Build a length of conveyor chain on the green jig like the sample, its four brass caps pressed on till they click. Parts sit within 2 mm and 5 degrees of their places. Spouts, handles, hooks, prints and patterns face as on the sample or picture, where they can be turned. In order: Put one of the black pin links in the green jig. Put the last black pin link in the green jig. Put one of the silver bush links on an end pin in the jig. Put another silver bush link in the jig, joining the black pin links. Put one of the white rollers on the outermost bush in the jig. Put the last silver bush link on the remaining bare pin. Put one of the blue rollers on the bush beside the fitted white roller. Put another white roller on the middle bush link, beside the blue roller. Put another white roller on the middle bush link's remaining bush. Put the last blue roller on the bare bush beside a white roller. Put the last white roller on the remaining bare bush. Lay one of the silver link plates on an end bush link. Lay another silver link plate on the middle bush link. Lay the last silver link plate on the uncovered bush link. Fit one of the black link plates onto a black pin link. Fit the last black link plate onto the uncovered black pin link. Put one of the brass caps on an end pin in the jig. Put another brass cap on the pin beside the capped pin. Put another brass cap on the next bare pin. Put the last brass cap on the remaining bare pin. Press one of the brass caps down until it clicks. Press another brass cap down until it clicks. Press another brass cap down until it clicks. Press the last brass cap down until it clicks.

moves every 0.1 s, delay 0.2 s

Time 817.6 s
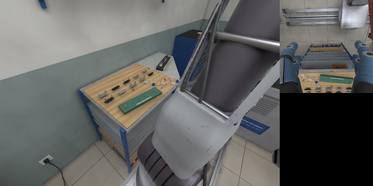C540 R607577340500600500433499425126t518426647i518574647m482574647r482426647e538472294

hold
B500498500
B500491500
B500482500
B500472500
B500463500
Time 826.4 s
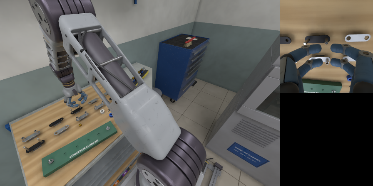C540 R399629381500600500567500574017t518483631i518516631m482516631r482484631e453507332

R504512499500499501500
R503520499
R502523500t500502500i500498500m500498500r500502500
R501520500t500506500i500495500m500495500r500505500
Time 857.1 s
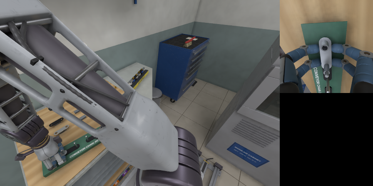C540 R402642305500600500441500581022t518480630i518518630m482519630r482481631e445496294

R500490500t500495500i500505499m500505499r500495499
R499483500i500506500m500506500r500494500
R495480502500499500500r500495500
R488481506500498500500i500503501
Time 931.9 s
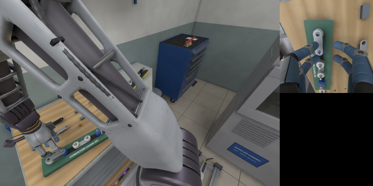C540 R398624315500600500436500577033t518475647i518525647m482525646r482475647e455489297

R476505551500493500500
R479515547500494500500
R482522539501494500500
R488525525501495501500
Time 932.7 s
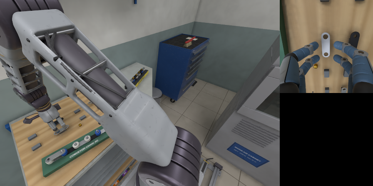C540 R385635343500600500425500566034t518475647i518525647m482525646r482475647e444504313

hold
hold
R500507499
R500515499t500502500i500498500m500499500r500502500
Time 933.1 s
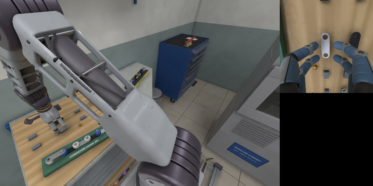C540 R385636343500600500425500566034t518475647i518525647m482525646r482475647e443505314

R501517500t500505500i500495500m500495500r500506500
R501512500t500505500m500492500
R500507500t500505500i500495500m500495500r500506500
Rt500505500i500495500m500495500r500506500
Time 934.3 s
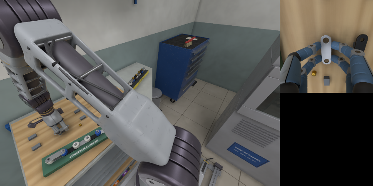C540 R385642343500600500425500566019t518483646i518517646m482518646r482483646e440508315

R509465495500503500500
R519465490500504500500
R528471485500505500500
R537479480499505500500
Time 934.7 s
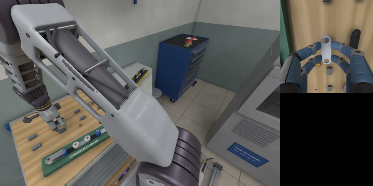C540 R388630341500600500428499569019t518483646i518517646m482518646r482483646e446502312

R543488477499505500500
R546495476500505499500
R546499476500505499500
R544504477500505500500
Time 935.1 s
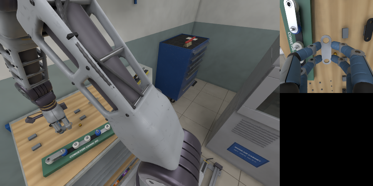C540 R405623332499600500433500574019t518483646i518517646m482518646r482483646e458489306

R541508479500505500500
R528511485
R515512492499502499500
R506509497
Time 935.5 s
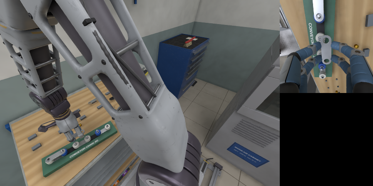C540 R423625323499600501438499579019t518483646i518517646m482518646r482483646e467482301

hold
hold
R499500500
hold
hold
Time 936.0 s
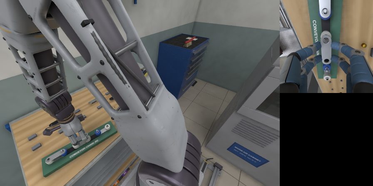C540 R425628322500600500439500579019t518483646i518517646m482518646r482483646e466483302

R500503500
R500506499
R500510499
R500512500
R500511501
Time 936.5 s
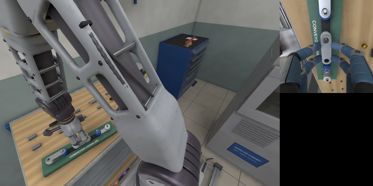C540 R425629322500600500439500579019t518483646i518517646m482518646r482483646e465484302

R501508500501500501500
R500505500
R500503500500500500500
hold
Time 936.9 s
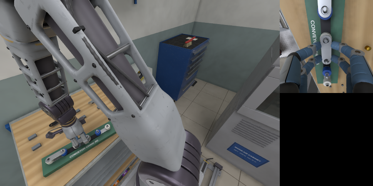C540 R425633322500600500439500580019t518483646i518517646m482518646r482483646e462486303

hold
hold
hold
hold
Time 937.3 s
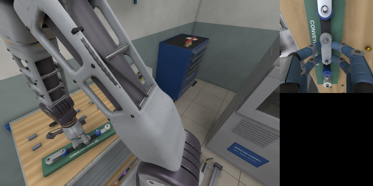C540 R425634322500600500439500580019t518483646i518517646m482517646r482483646e461487304

hold
R500501500t500505498i500492497m500492497r500508497
R500500500t500501500i500499500m500499500r500501500
Rt500499500i500501500m500501500r500499500
hold
R500500500t500499500i500501500m500501500
R500497500t500499500m500501500r500499500
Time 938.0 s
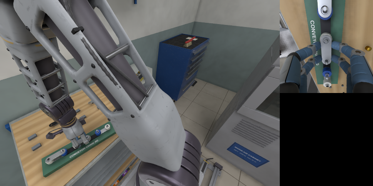C540 R425634322500600500439500580022t518481646i518519646m482519646r482481646e461486304

R500490500t500495500i500505500m500505500r500495500
R500483502t500495500m500505500r500494500
R499481510
R497483520500499500500
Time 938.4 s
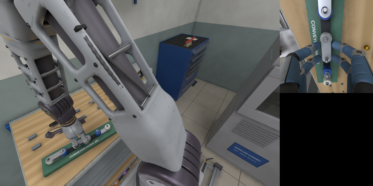C540 R425630322500600500439500580030t518477646i518523646m482523646r482477646e464484302

R494489535500498500500i500501500
R492493547500497500500
R491496553500497500500
R492498553500496500500
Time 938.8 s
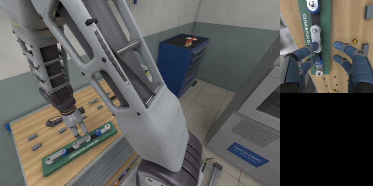C540 R423625333500600500438500578033t518475646i518524646m482525646r482475647e468483305

R491500554501496500500
R492500553501497500500
R492500553501497500500
R492501553501497500500
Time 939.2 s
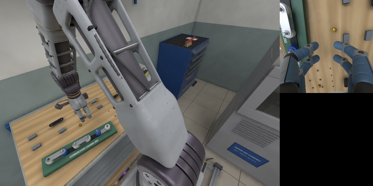C540 R419624358500600500433500574033t518475646i518525646m482525646r482475647e466490319

R491502553500497500500
R491502553500497500500
R491505553501497500500
R492509551501497500500
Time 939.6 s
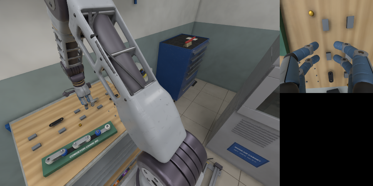C540 R415624381500600499430500571033t518475646i518525646m482525646r482475647e464498331

R493516546501497500500
R494521539501497500500
R496522525
R498520512500498500500
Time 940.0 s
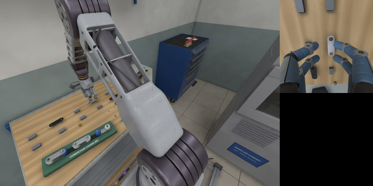C540 R413630401500600500427500568033t518475646i518525646m482525646r482475647e460511343

R499511503
R500504501
hold
R500501500
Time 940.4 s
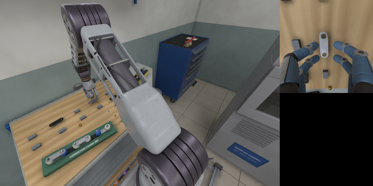C540 R412636404500600499426500567033t518475646i518525646m482525646r482475647e459516346

R500501499
R501507497
R501513495t500501500i500499500m500499500r500502500
R501515497t500504500i500495500m500495500r500505500
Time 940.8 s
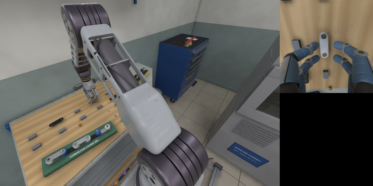C540 R412636403500600500426500567033t518475646i518525646m482525646r482475647e459516346

R501513499t500508500i500492500m500492500r500508500
Rt500504500i500495500m500495500r500505500
R500502500t500504500i500495500m500495500r500505500
Rt500501499i500498499m500498499r500502499
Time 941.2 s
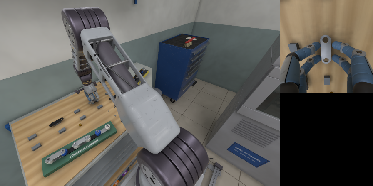C540 R413642402500600500426500567023t518481646i518520647m482520646r482480647e458518347

Rt500506498i500491497m500492497r500509497
Rt500510496i500485494m500486494r500515494
Rt500511496i500484494m500484494r500516494
R500499500
R500493499
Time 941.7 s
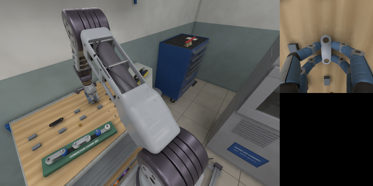C540 R412642402500600500426500567019t518482646i518518646m482518646r482482646e458518347

R500484498
R503473494501501501500
R507467487500503500500
R513467477500503500500
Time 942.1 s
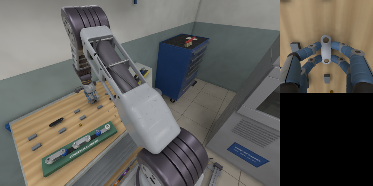C541 R413637402500600500426500567019t518482646i518517646m482517646r482482646e459514345

R518474467500503500500
R523481459500503500500
R524488455499503500500
R526493452499504500500
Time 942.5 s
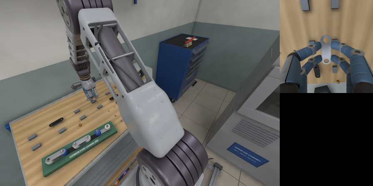C540 R419625391499600501429499570019t518482646i518517646m482517646r482482646e466499335

R526496452500504499500
R526498452500503499500
R526500452499503500500
R527501452499504500500
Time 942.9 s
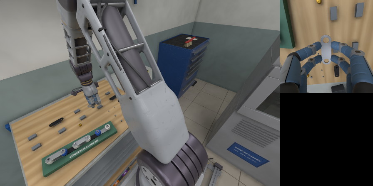C540 R428623373499600501432499574019t518482646i518517646m482517646r482482646e471490326

R526502452499504500500
R525504453500503500500
R523507458500503500500
R516511470
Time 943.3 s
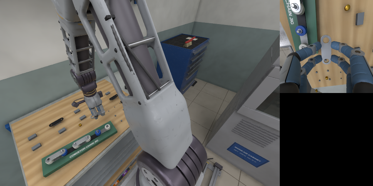C540 R439623352499600500436499577019t518482646i518517646m482517646r482482646e477482315

R509512484499501499500
R503508494
hold
hold
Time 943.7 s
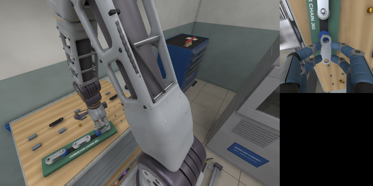C540 R446627339500600501439499579019t518482646i518517646m482517646r482482646e478480311

hold
R500502500
R501505499
R501509499
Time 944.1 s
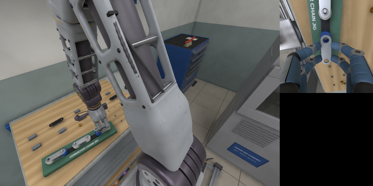C540 R447628339500600500439500579019t518482646i518517646m482517646r482482646e477481311

R500512500
R500511501
R500508500
R500504500
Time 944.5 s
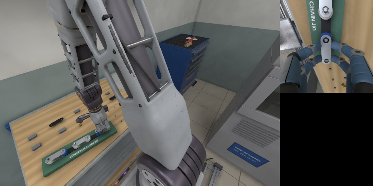C540 R447633339500600500439500579019t518482646i518517646m482517646r482482646e474483314

R500503500
hold
hold
hold
hold
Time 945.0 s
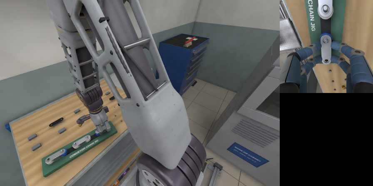C540 R447634339500600500439500579019t518482646i518517646m482517646r482482646e473484315

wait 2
Rt500506498i500492497m500492498r500509497
R500500500t500501500i500499500m500499500r500501500
Rt500499500i500501500m500501500r500499500
hold
R500500500t500499500i500501500m500501500r500499500
R500497500t500499500
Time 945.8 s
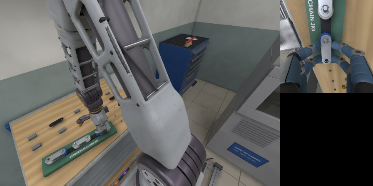C540 R447634339500600500439500579022t518481646i518519646m482519646r482481646e473484315

R500492502t500496500i500504500m500504500r500496500
R500487508
R500486524500498500500t500497500i500504500m500504500r500496500
R500488540500497500500t500498500
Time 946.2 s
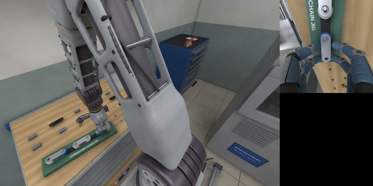C540 R447632339500600500439500579027t518478646i518521646m482521646r482479646e474483314

R501493552500496500500i500502500m500502500r500498500
R501496556500496500500
R501499557500496500500
R501500557500496500500
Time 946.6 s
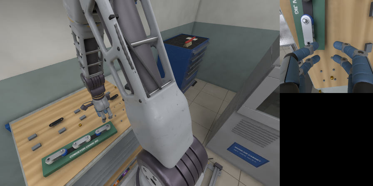C540 R447627357500600500435500576032t518476646i518524646m482524646r482476646e479483319

R501500557501497500500
R501501557501497500500
R501503557501496500500
R501505556501496500500
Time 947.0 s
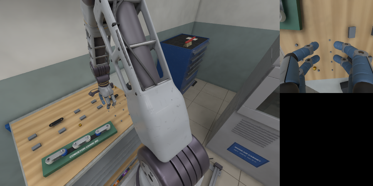C540 R448627381499600500431500573033t518476646i518525646m482525646r482475646e479489331

R500510554501496500500
R500515550500497500500
R501519535500497500500
R501517518
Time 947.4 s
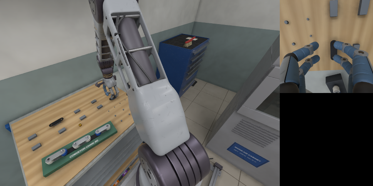C540 R448630405499600500427500568033t518476646i518525646m482525646r482475646e479499344

R500511507
hold
hold
hold
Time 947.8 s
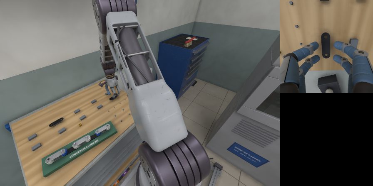C540 R448636412499600500426500567033t518476646i518525646m482525646r482475646e478508352

R499508500
R499515500t500501500i500499500m500499500r500501500
R499516500500500499500t500504500i500495500m500496500r500505500
R500511499t500508500i500492500m500492500r500508500
R500507499t500504500i500495500m500496500r500504500
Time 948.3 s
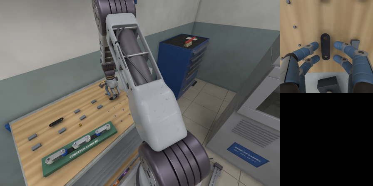C541 R448639412499600500426500567033t518476646i518525646m482525646r482475646e477509353

Rt500504500i500495500m500496500r500505500
Rt500499500i500501500m500496500r500504500
Rm500499500r500500501
Rt500504499i500493498m500495498r500505498
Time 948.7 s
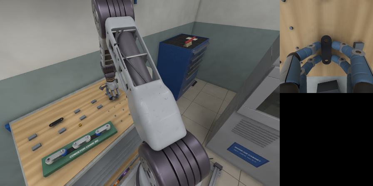C540 R448642412500600500426500567022t518481646i518519647m482519646r482481646e477511354

Rt500509497i500486495m500489495r500512495
R500499500t500512496i500482494m500484494r500517493
R500493500i500484494
R500484499
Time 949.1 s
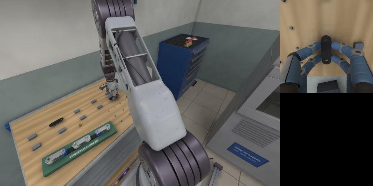C540 R448642412500600500426500567020t518482646i518518646m482518646r482482646e477511354

R498474494
R495467487500501500500
R491468476500502500500
R488474466500503500500
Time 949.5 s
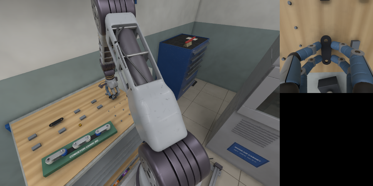C541 R448636411500600500426500567019t518482646i518517646m482517646r482482646e478507351

R485481457
R484487452500502500500
R482493450500502500500
R482496449499503500500
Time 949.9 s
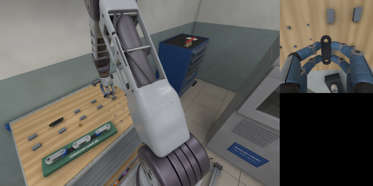C540 R443625398500600501428500569019t518482646i518517646m482517646r482482646e477496340

R482498449499503500500
R483499449
R482500449500502500500
R482500449499503500500
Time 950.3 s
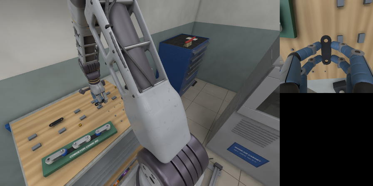C540 R435623376500600500431500572019t518482646i518517646m482517646r482482646e474490327

R482500449499503501500
R483500449
R482500449500502500500
R482500449499503500500
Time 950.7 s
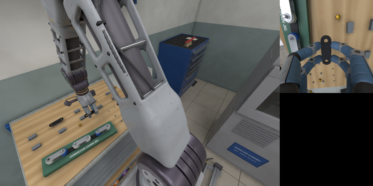C541 R428623354500600500433500574019t518482646i518517646m482517646r482482646e471486316

R482500449
R483502449499502500500
R483505451500502500500
R485508455500502500500
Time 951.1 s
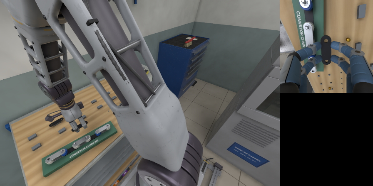C540 R419623330500600500436500577019t518482646i518517646m482517646r482482646e466483302

R489511468499502500500
R494512483
R498508494
hold
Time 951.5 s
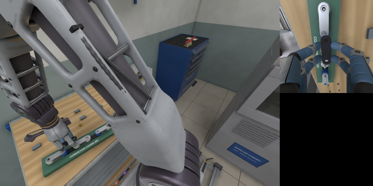C540 R414627314501600501438500579019t518482646i518517646m482517646r482482646e460485296

R500500500500500501500
R500500501
hold
Rm500486495r500515495
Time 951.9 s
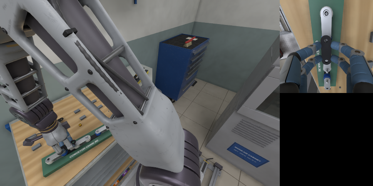C540 R413628313500600500438500579019t518482646i518517646m482517646r482482646e460485296

hold
R500501500
R500503501
R500505501500501500500
R500505501
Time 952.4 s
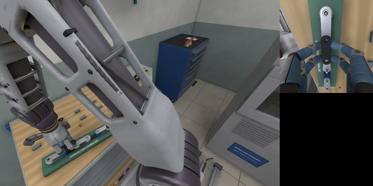C540 R413628313500600500438500579019t518482646i518517646m482517646r482482646e460486297

R500506500
R500508500
R500508500
R500505500
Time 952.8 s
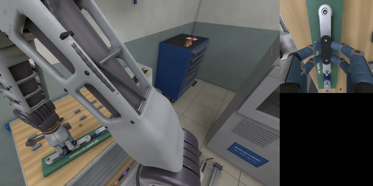C540 R413632313500600500439500579019t518482646i518517646m482517646r482482646e457487298

R500503500
hold
hold
R500500500t500509497i500488496m500489497r500511497
